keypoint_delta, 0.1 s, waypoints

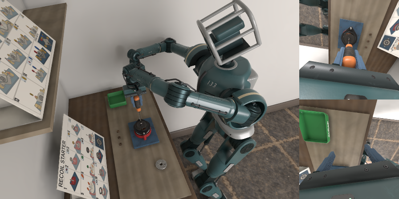R -163 868 1147, -1 100 0, 84 0 55, 92. L -140 775 836, 2 100 -3, -98 1 -19, 29. Base. Camera 1030, -6 67 74, 100 10 0

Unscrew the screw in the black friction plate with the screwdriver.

R499500500500501501501501500 L501502500528500505472501496 B500500500
